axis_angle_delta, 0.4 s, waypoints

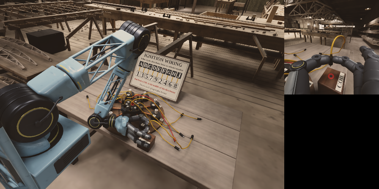R 463 -231 994, 34 -94 0, -94 -34 0, 5, tips 0 -17 157, 30 95 176, 0 12 160, -30 95 176. Base. Camera -121 -454 1621, 75 35 -56, 46 -88 6

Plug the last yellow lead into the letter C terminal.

position: -0.2 0.4 -2.6; rotation: 0.19 0.21 -0.96 0.5; gripper: 0.0; thumb: 0.0 1.6 -1.0; index: 0.0 0.0 0.0; middle: 0.0 -2.4 -1.6; ring: 0.0 0.1 0.0
base: 0.0 0.0 0.0
